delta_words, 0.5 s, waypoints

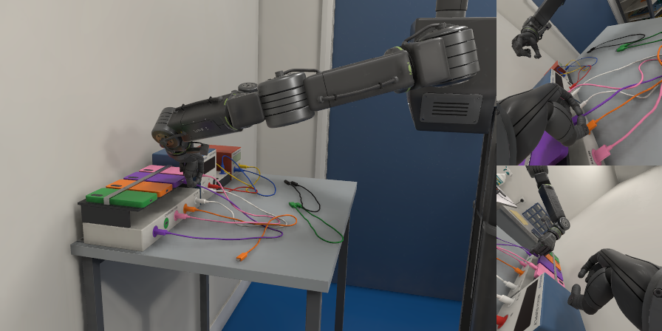R -106 226 1390, -47 77 -43, -38 -61 -69, 7, tips 15 26 90, 15 53 92, 6 36 62, -9 34 55, -18 33 50. L -131 338 1154, 0 99 10, -28 10 -96, 0, tips 15 -31 91, 16 -45 92, 5 -37 56, -8 -35 50, -18 -34 45. Base. Camera 1255, 0 24 97, 100 -1 0

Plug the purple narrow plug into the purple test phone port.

R right 0 open 1t500500500i500501500m500500500r500500500l500500500 L right 3 down 2 near 1 tipaway 0t500497498i500504498m500500500r500500500l500500499 B500500500
